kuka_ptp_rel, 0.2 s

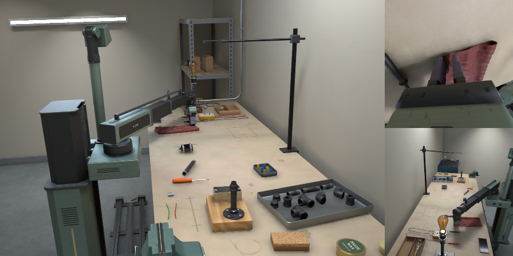R joints -58 212 199 -14 -104 46, 493 626 26, 6 -33 -94, 17 -93 34, 17. Torso joints 628. Base. Camera 237 -1675 705, 10 95 -30, 99 -12 -3

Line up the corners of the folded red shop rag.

GRIP(30.0)
